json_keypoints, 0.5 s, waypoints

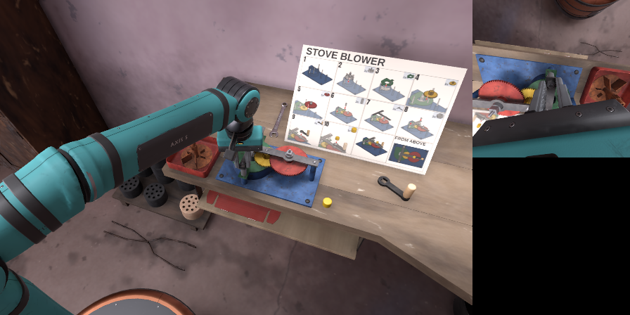R 631 -20 902, 0 0 -100, -61 79 0, 20. Camera 235 -382 1583, 45 44 -77, 63 -78 -7
{"arm": {"points": [631.2, -20.0, 1021.9, 643.0, -36.1, 901.9, 618.8, -4.5, 901.9]}}

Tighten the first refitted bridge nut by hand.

{"arm": {"points": [630.6, -20.1, 1021.8, 649.6, -13.6, 901.8, 612.3, -27.5, 901.8]}}
